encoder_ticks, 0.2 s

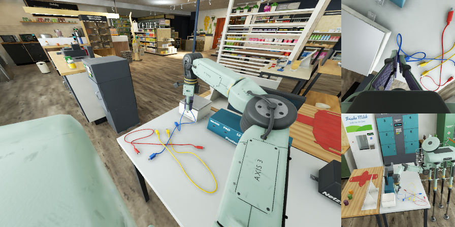R joints -6 114 -90 67 -68 99 -43, 679 402 117, 1 1 -100, -89 -46 -1, 3. Torso joints 580. Base. Camera 217 63 476, 57 59 -58, 72 -69 0
1981,3344,1020,2806,1274,3169,1557,3,580,0,0,2048

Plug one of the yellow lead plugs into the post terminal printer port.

2023,3332,1017,2866,1275,3145,1603,0,580,0,0,2048
